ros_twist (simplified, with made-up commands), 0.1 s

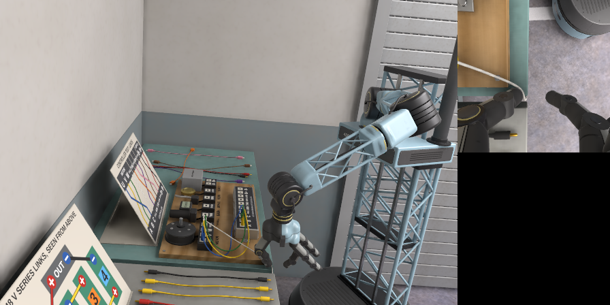R 700 347 848, -13 -16 -98, -91 42 6, 34, tips 0 -29 176, 30 125 157, 0 29 178, -30 123 159. Base. Camera 1379 1370 1612, -40 -86 -32, -91 40 8

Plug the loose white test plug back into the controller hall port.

twist: {linear: {x: -0.041, y: 0.014, z: 0.000}, angular: {x: 0.00, y: 0.00, z: 0.00}}
gripper: {position: 0.035}
thumb: {thumb_x: 0.000, thumb_y: -0.016, thumb_z: 0.008}
index: {index_x: 0.000, index_y: 0.000, index_z: 0.000}
middle: {middle_x: 0.000, middle_y: 0.000, middle_z: 0.000}
ring: {ring_x: 0.000, ring_y: 0.000, ring_z: 0.000}
cmd_vel: {linear: {x: 0.000, y: 0.000}, angular: {z: 0.00}}
